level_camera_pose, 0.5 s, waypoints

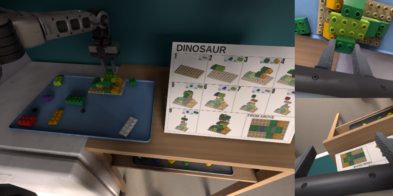R 351 201 61, 0 100 0, -97 0 26, 110. L -172 350 521, 0 100 0, -100 0 9, 30. Base. Head 15 46. Camera 434, 0 72 70, 100 0 0
R588550265500600500403500526110 L457588380500600500400500509030 B500500500 E500500

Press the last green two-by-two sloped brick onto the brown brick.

L457592380500600501400500509000
